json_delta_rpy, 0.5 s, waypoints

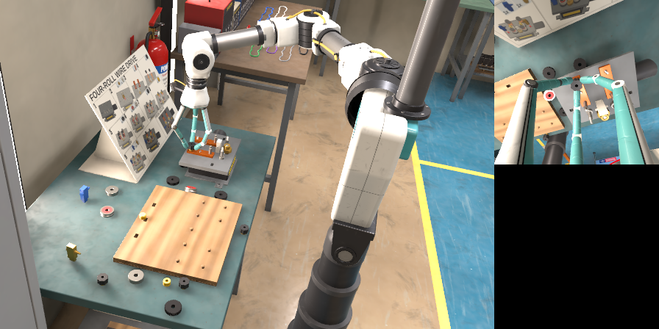R 517 -304 97, 1 1 -100, -72 -70 -1, 19, tips 0 -15 199, 13 7 199, -14 9 199. Camera 85 879 918, 17 -80 -57, -95 -29 12

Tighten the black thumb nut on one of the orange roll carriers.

{"arm": {"position": {"x": -0.8, "y": 0.9, "z": 0.2}, "rotation": {"roll": 0.2, "pitch": 0.5, "yaw": -48.8}, "grip": 0.02, "thumb": {"thumb_x": 0.0, "thumb_y": 14.7, "thumb_z": -5.1}, "index": {"index_x": -21.9, "index_y": -9.3, "index_z": -9.0}, "middle": {"middle_x": 18.6, "middle_y": -14.6, "middle_z": -8.0}}}
